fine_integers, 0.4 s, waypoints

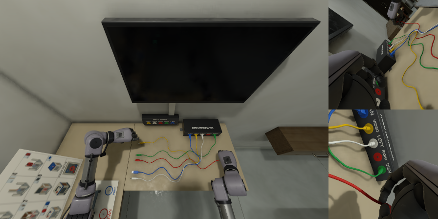R 381 -380 76, 24 -54 -81, 97 22 14, 0, tips 14 38 108, 21 52 110, 5 45 63, -12 43 56, -28 40 51. L 476 189 143, 31 -27 -91, -8 95 -30, 10, tips 16 -29 108, 22 -64 109, 5 -43 74, -11 -40 66, -27 -38 59. Base. Head 0 55. Camera 232 0 809, 57 0 -82, 0 -100 0
38113,-37979,7649,16393,19584,-3689,0,1378,3841,10810,2128,5195,10997,500,4487,6302,-1179,4304,5573,-2772,4002,5080,47642,18922,14310,-1790,28032,-4209,992,1556,-2886,10807,2245,-6415,10930,500,-4342,7409,-1130,-4003,6611,-2703,-3753,5942,0,0,0,-15,9588

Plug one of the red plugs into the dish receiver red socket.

41116,-35984,8149,13678,22020,-2209,0,1684,4785,10370,2080,4374,10460,500,4487,6202,-1157,4223,5631,-2739,3965,5090,47754,18956,14307,-1913,28057,-4186,945,1542,-2794,10805,2240,-6446,10966,500,-4318,7456,-1107,-3971,6665,-2671,-3759,5951,-59,7,0,-23,9589
